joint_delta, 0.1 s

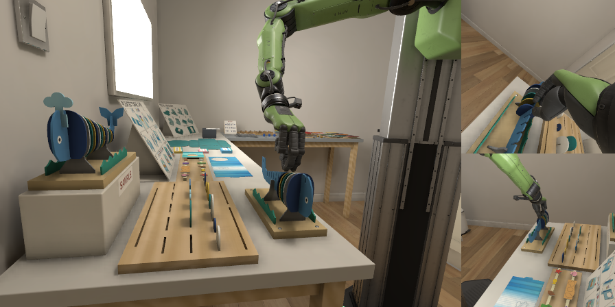R joints -50 81 95 11 60, 347 -451 129, 15 1 -99, 89 43 14, 10, tips 14 35 124, 21 59 125, 4 61 125, -10 40 66. Torso joints 841. Base. Camera 904 -457 250, -96 -22 -18, -23 97 3

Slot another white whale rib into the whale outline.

R500499499500499501t500500500i500501500m500500500r500500500 T504 B500500500
